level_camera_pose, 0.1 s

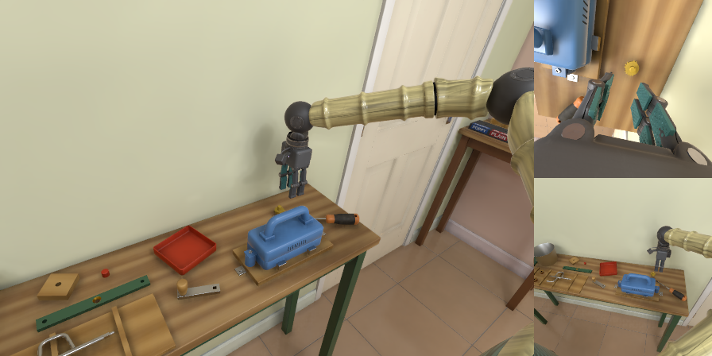R 116 543 816, 1 100 0, -52 1 86, 41. Base. Camera 1514, 4 53 84, 100 -7 0
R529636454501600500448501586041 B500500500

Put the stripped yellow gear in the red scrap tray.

R525641455500600501444500583034
